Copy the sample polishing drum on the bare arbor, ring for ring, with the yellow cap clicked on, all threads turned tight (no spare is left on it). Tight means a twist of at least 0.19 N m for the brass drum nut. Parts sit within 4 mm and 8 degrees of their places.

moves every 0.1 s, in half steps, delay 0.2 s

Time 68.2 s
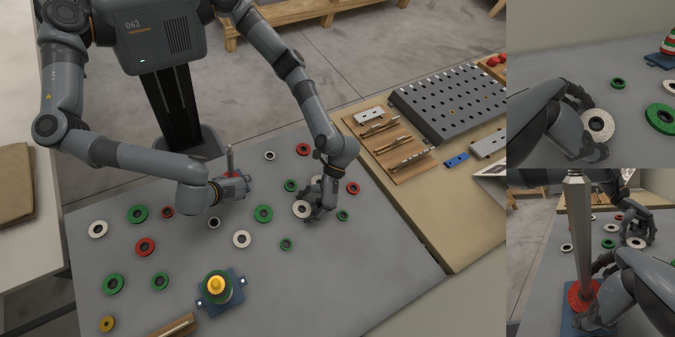C560 R496679341490582557599509505043t517505624i527587625m506544574r487540566e395630346 L555690323444582487468494595041t518493623i527414625m506456569r487459561e542645436

R498492438500506500500t500501500i500499500 L501504502t500492500i500506500m500500497r500499497
R480494428500514500500t499500500
R459498424500522500500t500504500i500495500m500500498r500500498e471488494 Li500506500m500499498
R439502422500532500500t500502500i500498500m500501500r500500501 L500502500
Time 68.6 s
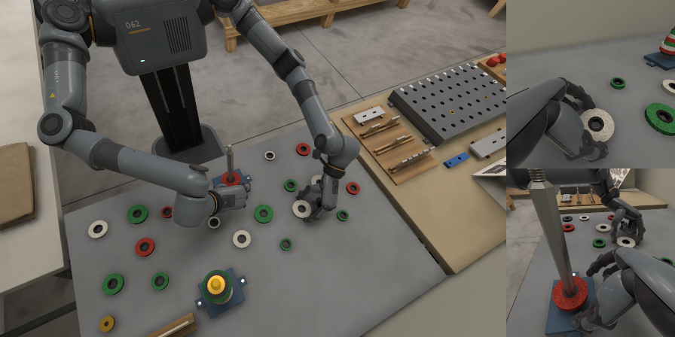C560 R496678333491582557600509503043t517505624i527587625m506544575r487540566e399629346 L555689323444582487468493595037t518490624i527417625m506456566r487458559e542645436

R426504423500536500500i500498500m500500499r500501500 L500500500
R421506426500538500500t500499500i500501500m500500501r500500501 L501496502
R418504430498538501500t501500500i500498500 L499490503
R416504434497538499500t500504500i499494500m500500498r500500498e420490506 L497476502
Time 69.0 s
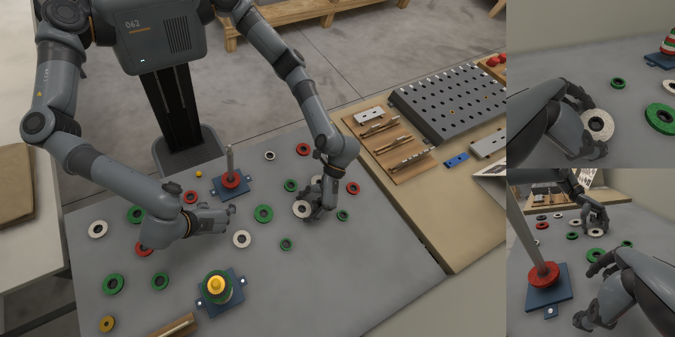C560 R485678316503582558598509482040t517508624i527584625m506544574r487540566e389628345 L555689323444582488468493595037t517489624i527418625m506455564r486457558e542645436

R413504438499538498500t500506500i499493499m500500497r500500497 L489464504
R411506442500538500500t499500500i500503500m500500501r500500501 L477448512500502500500
R409506443500538500500t500498500 L462438518
R410506444500538500500r500500502 L449428524500504500500
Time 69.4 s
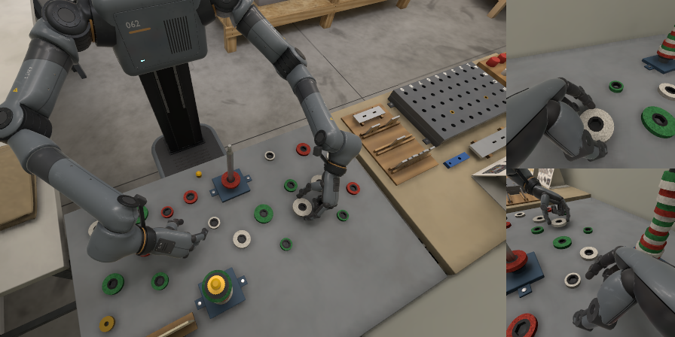C560 R468679301520582554589508454035t517510624i526579625m506544573r487541565e372627346 L554685323444582488468493595037t517489624i527418625m506455564r486457558e543644437

R410506444500538500500e442484521 L442424528500506500500t501493500i499507500
R409506445500538500500e447480520 L440420529
R408506444500538500500e452484522 L439422527500504500500
R409506445500538500500e459486520 L439422527500506500500
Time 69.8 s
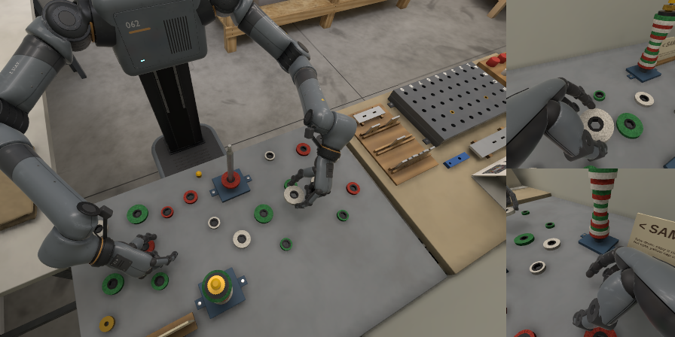C560 R449680288534582546572509431039t517508624i527585625m506544575r487540567e358624351 L544670328444582489471493595036t517489624i527418625m506455564r486457558e547643445

R411506446500538500500e465486519 L439420527500506500500
R422506451500534500500e473488517 L439422527500506500500
R431506460498530501500e478488511 L439422527501506502500
R451504469498522501500 L439422527501506502500e512474497
